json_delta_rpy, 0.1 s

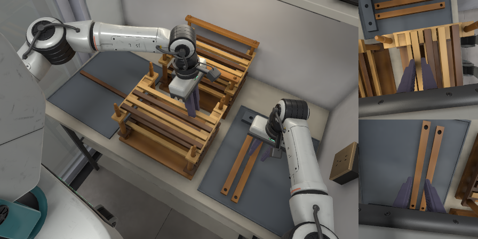R 581 -268 99, 0 0 -100, -13 99 0, 31. L 540 -32 188, 2 -21 -98, -99 -12 0, 15. Base. Camera 156 -225 846, 43 27 -86, 59 -81 4

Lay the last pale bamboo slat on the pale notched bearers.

{"left": {"grip": 0.23}}
